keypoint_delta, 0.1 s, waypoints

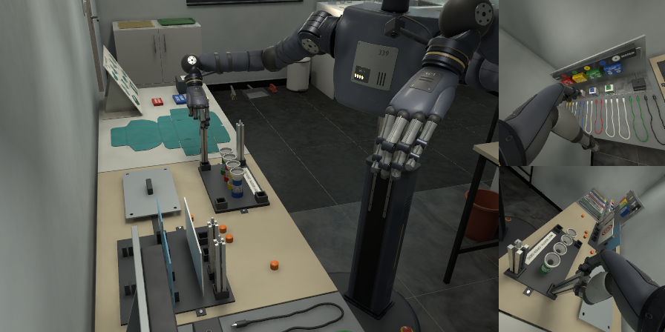R -164 637 1488, 0 100 0, 28 0 -96, 18, tips 14 30 124, 23 63 126, 6 63 125, -10 42 56, -22 42 51. L 237 313 615, 0 100 0, 70 0 71, 96, tips 15 12 123, 21 -106 124, 4 -106 125, -13 -107 122, -28 -104 102. Base. Camera 1638, 0 48 88, 100 -1 0

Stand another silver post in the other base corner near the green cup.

R504514500504500486496500513t504528489i498484495m499488495r500500500l500500500 L500500500 B500500500
